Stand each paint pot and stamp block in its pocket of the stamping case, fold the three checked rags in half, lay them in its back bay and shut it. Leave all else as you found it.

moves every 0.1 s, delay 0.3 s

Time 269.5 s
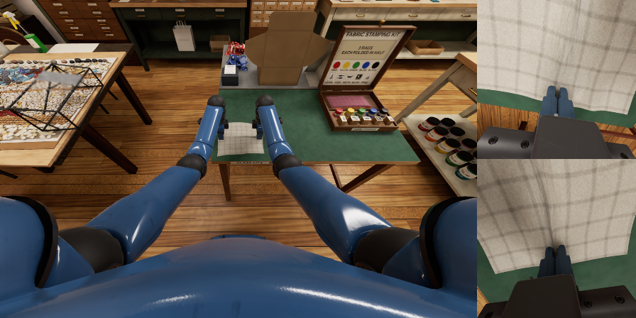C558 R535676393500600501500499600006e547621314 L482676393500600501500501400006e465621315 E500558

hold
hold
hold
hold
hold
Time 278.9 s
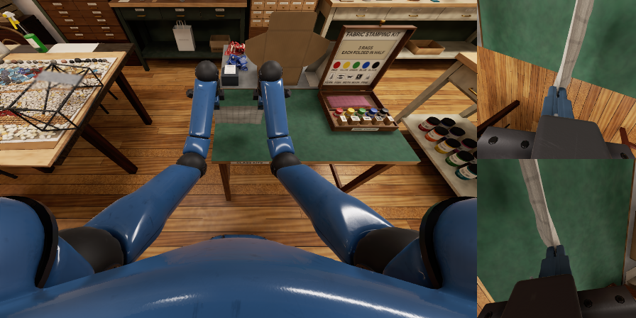C558 R533632404500593537502463593003e545620315 L480632404501593537499537407002e465620316 E500558

hold
hold
hold
hold
hold
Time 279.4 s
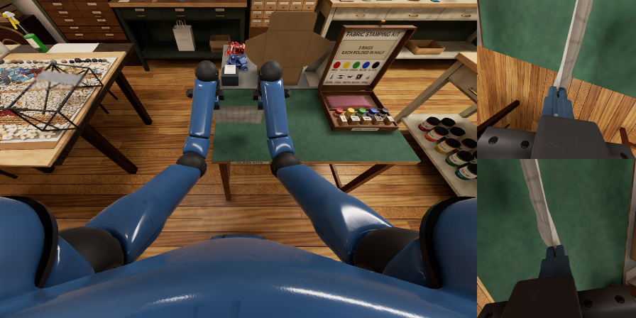C558 R533632404500593537502463593003e545620315 L480632404501593537499537407002e465620316 E500558

hold
hold
hold
B501498500
B504495500
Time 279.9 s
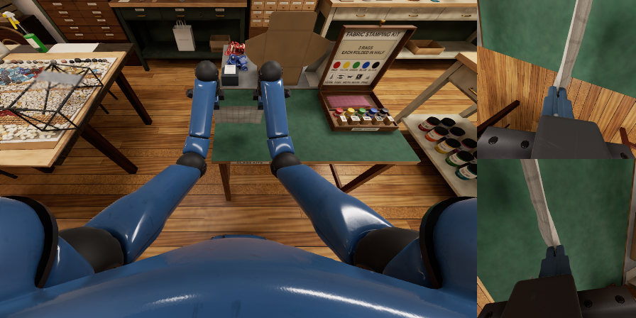C558 R533632404500593537502463593003e545620315 L480632404501593537499537407002e465620316 E500558

B507491500
B511486500
B514481501
B518477501
R502501500 B521473501
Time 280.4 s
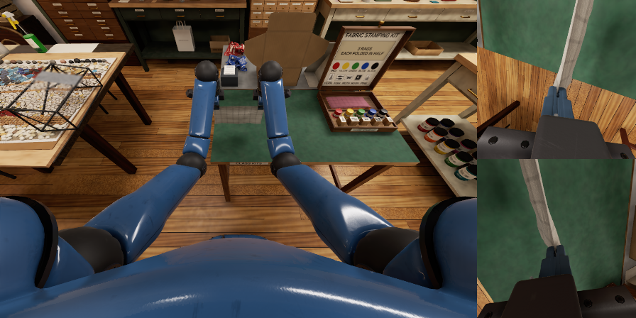C558 R533632404500593538501462593003e547620316 L480632404501593538499538407002e467620317 E500558

B523470501
B525467501
B527465501
B529462501
B530461502
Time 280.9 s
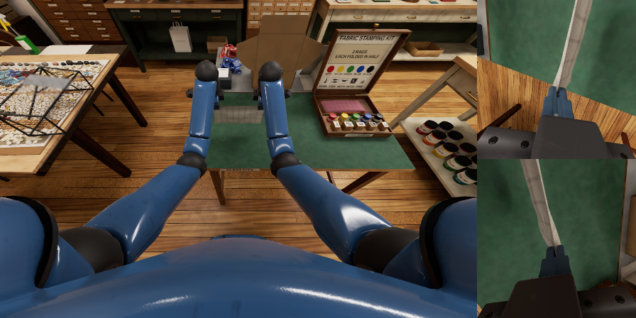C558 R533632403500593537502463593003e547620316 L480632404501593537499537407002e467620317 E500558

B531460502
L500499500 B531459501
B531458501
B531459501
B531460502
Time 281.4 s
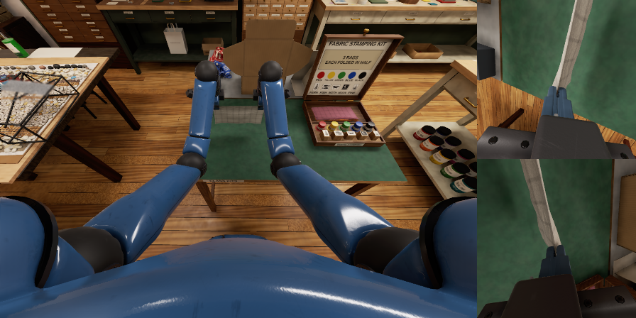C558 R533632403500593537502463593003e547620316 L480632404501593537499537407002e468620318 E500558

B530462501
B528464501
B526466501
B524469501
B521472501
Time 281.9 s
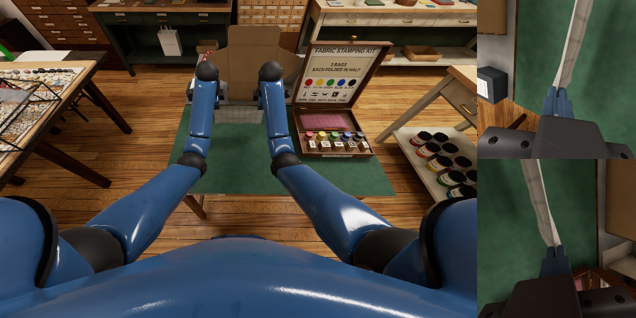C558 R533632403500593537502463593003e547620316 L480632404501593537499537407002e467620317 E500558

B518476501
B515480501
B512484500
B509488500
B506493501
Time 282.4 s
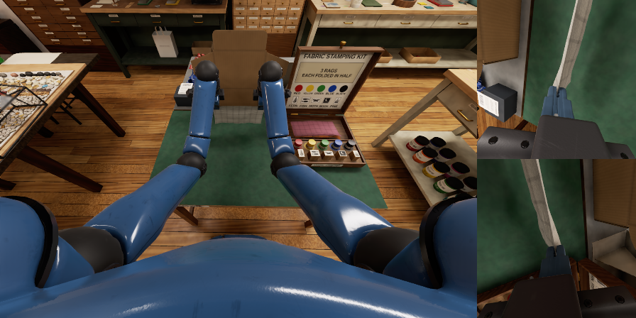C558 R533632403500593537502463593003e545620315 L480632404501593537499537407002e466620316 E500558

B502497501
B500494500
B500486499
B501476500
B501466500
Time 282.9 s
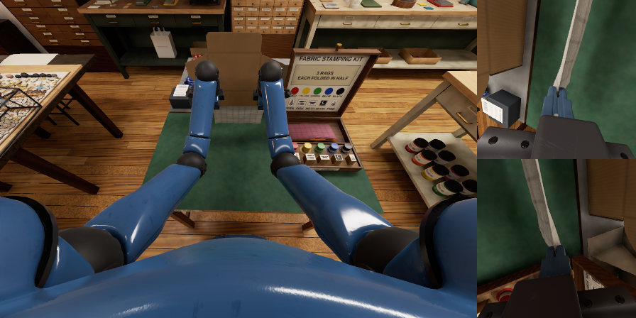C558 R533632403500593537502463593003e545620314 L480632404501593537499537407002e466619316 E500558

B501458500
B502450500
B502445500
B502441500
B501438500
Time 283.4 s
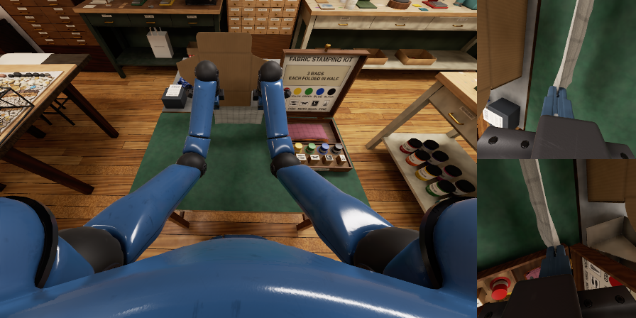C558 R533632403500593537502463593003e548620315 L480632404501593537499537407002e468620316 E500558

B501435500
B502434500
B502435499
B502437499
B501440500
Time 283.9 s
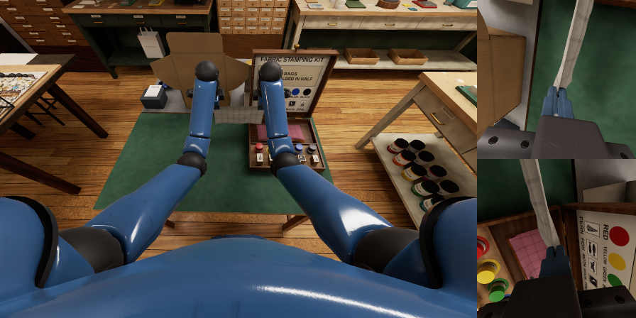C558 R533632403500593537502463593003e549620315 L480632404501593537499537407002e469620316 E500558

B502444500
B501451500
B501457500
B501465500
B501474500
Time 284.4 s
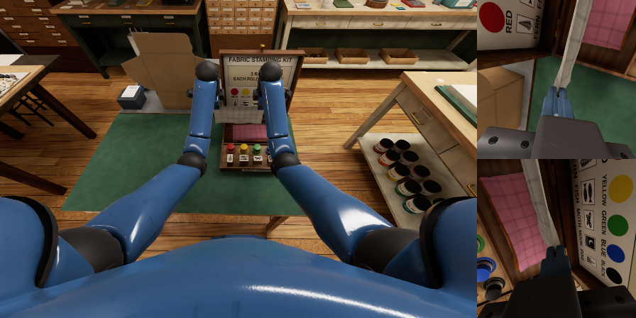C558 R533632403500593537502463593003e547620315 L480632404501593537499537407002e467620316 E500558

B501484500
B500493500
hold
hold
hold
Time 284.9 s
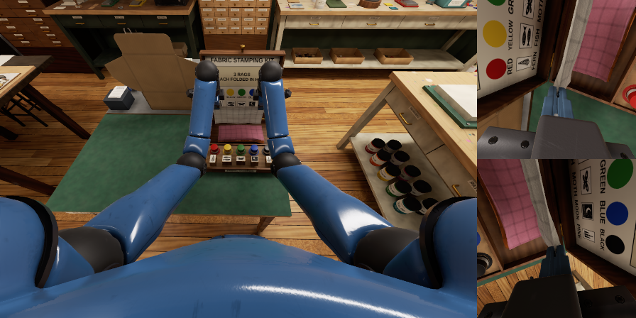C558 R532632403500593537502463593003e544620315 L479632404500593537499537407002e464620316 E500558

hold
hold
R501500500 B500500500
hold
hold
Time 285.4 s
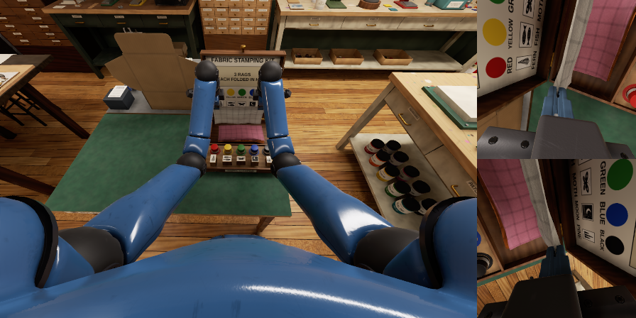C558 R533632403500593537502463593003e545620315 L480632404501593537499537407002e465620316 E500558

hold
hold
hold
hold
hold
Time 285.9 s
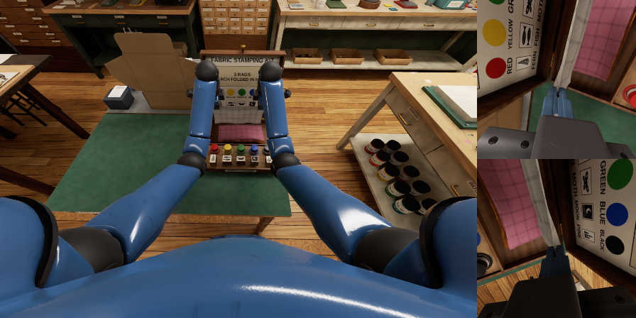C558 R533632403500593537502463593003e545620315 L480632404501593537499537407002e465620316 E500558

hold
R502502504 L501502504
R504506509 L503506509
R506511517 L506511516
R507515522 L507515521
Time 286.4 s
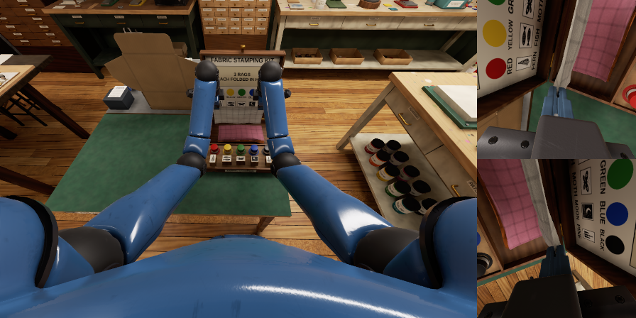C558 R533632404500593537502463593003e545619315 L480632404501593537499537407002e465619316 E500558

R507516520 L506516520
R505517514 L505517514
R503516506 L503516507
R501515500 L501515500
R500513494 L500514494
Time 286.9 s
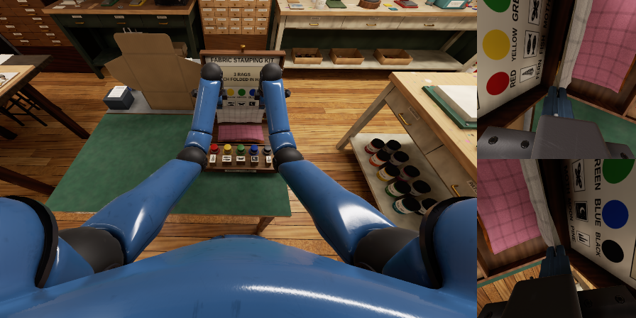C558 R536640413500593537502463593003e547616318 L483640413501593537499537407002e467614319 E500558

R500512490 L499512490
R500511488 L499511488
R500511486 L500511487
R500511485 L500511485
R500512485 L500511484
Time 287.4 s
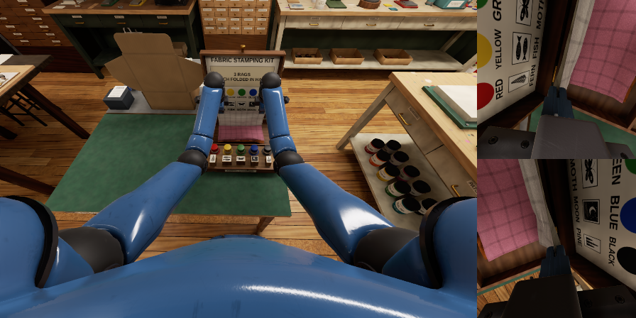C558 R536648411500593537502463593003e547621314 L483647412501593537499537407002e466620315 E500558

R500512485 L500512485
R500512485 L500512485
R500512484 L499512485
R500512484 L499512485
R500512485 L500512485
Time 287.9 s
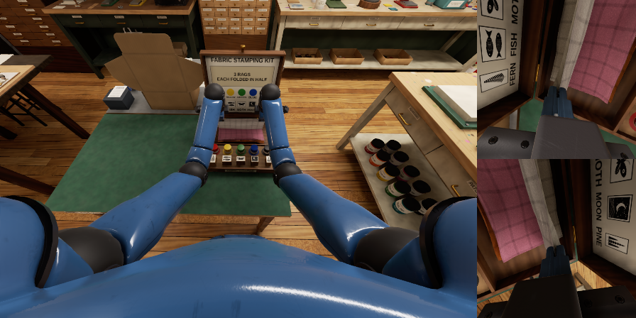C558 R536654403500593538502462593003e548629307 L483654404501593537499537407002e465628308 E500558

R500511486 L500511485
R500511486 L499511485
R500511486 L499511486
R500510486 L500510487
R500509487 L500510488
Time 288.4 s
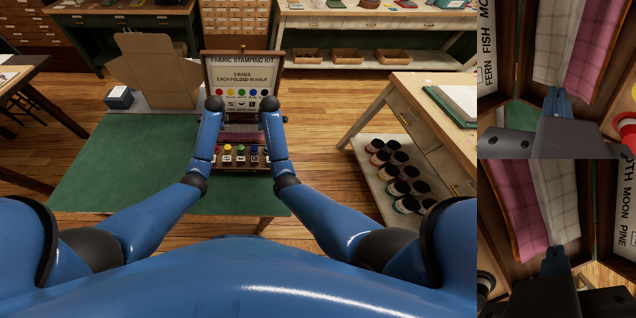C558 R536661395500593537502463593003e548636299 L483660395501593537499538407002e464635300 E500558

R500508490 L500509489
R501507492 L500507491
R501505494 L500505494
R500504495 L500503496
hold
